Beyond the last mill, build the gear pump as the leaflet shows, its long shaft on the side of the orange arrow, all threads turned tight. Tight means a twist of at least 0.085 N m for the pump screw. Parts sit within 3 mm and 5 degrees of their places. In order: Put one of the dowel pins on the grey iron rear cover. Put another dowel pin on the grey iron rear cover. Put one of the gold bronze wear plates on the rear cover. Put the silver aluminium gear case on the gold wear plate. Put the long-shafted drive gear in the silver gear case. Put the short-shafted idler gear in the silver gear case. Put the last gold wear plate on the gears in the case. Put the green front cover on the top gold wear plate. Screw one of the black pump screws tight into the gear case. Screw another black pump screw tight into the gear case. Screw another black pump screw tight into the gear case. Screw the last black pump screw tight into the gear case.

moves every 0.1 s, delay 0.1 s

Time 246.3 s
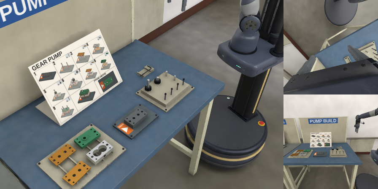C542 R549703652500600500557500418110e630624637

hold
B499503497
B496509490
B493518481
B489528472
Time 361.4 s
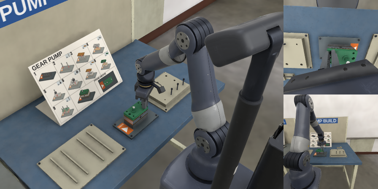C542 R505751504500600500452500412008e540631459

R501500498500555500500
R501500498500556500500
R500500498500556500500
R500500498500556500500
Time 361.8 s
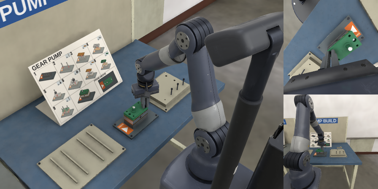C542 R505751504500600500401500484008e540631459

R500500498500557500500
R500500498500557501500
R500500498500554501500
R500500499500534500500
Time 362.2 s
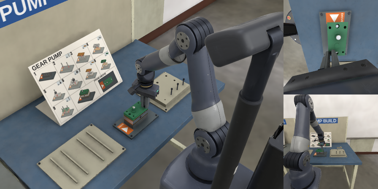C542 R505751504500600500416500554009e540631459

hold
hold
hold
R501500500500522500500
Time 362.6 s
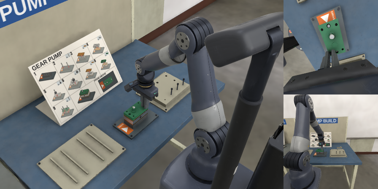C542 R505751504500600500428500569009e540631459

R501500500500540500500
R501499500500529500500
hold
hold
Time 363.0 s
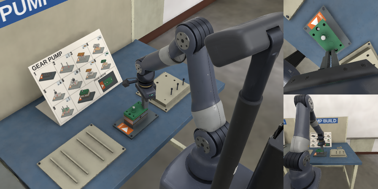C542 R505751504500600500459500591008e540631459

R500499499500500499500
hold
hold
R501499499500521500500
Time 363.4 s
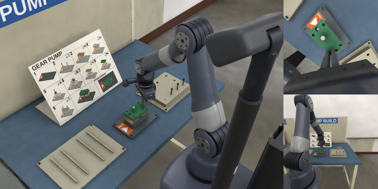C542 R505751504501600501460500592008e540631459

R501499499500539500500
R501499499500529500500
R501500499500511500500
hold
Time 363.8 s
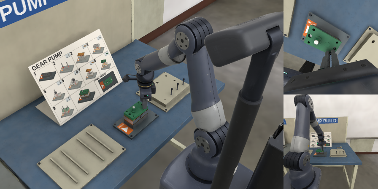C542 R505751504501600500495500600008e540631459

hold
R501500499499511500500
R501500499500521500500
R501500499500525500500
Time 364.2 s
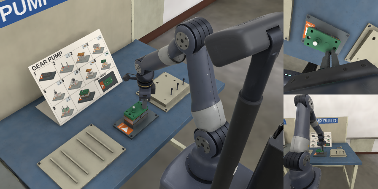C542 R505751504501600500507500600008e540631459

R501500499500525500500
R501500498500525500500
R501500498500525500500
R501499498500525500500
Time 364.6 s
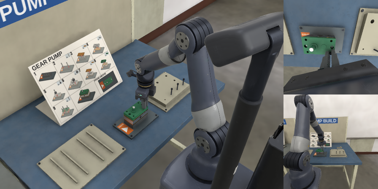C542 R505751504501600500547500589008e540631459

R501499498500524500500
R500499498500514500500
hold
R500500499499501500500
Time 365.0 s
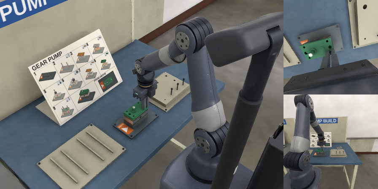C542 R505751504501600500565499576008e540631459

hold
hold
R500500499500476501510
R500500499500453501506
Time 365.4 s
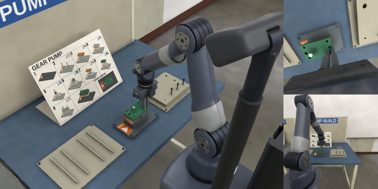C542 R505751504500600500556500583012e540631459

R500499499500444500500
R501499500500444500500
R501499500499445500500
R501500500499445500500
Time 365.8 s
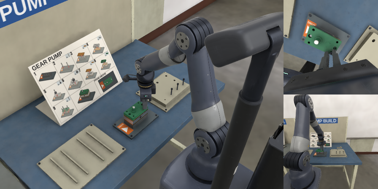C542 R505751504501600500486500599014e540631459

R500500500500445500500
R500500500500444500500
R500499500500444500500
R501499500499448500500
